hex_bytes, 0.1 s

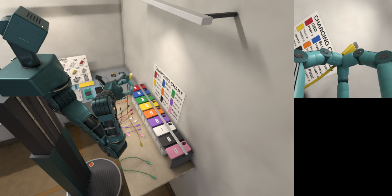R -76 416 595, 54 4 84, 74 -50 -45, 0, tips 0 -9 137, 5 3 135, -9 5 137. Base. Camera 1016, 2 67 75, 100 -3 0

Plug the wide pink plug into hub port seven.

8547668A78BD86F7F7FFF800800800800800800800800800800800800
